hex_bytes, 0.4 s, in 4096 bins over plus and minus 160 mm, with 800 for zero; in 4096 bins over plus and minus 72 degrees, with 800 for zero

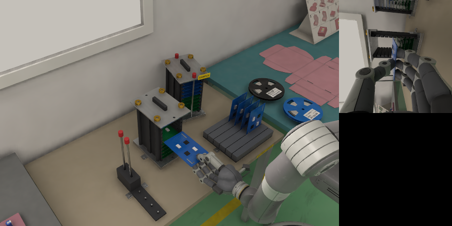R 131 930 796, -64 9 76, 7 100 -6, 0, tips 0 -11 175, 30 8 177, 0 8 178, -30 7 178. Base. Camera 1826, 1 66 75, 100 -1 0

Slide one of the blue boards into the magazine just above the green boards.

8087FC8877F47FF7F8FFF800800800800800800800800800800800800800800800
